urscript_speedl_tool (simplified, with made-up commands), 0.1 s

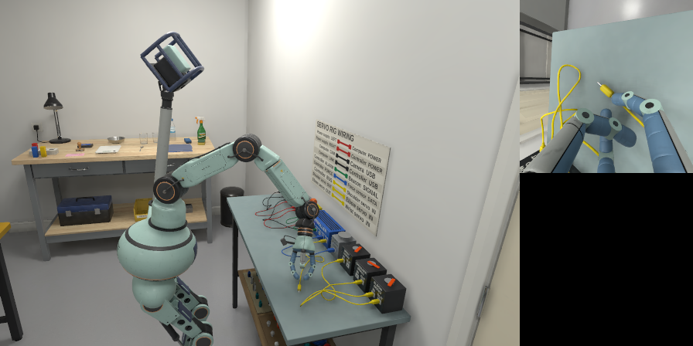R 179 754 1042, -11 80 -59, 15 60 79, 26, tips 0 28 103, 15 9 146, -15 8 146. Base. Camera 795, 1 32 95, 100 -3 0

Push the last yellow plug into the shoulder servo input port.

speedl(in_tool([0.010, 0.012, 0.066, 0.00, 0.00, 0.00]), a=5)
rq_move(209)
set_thumb([0.000, 0.000, 0.000])
set_index([0.000, 0.000, 0.000])
set_middle([0.000, 0.000, 0.000])
set_base([0.000, 0.000, 0.00])
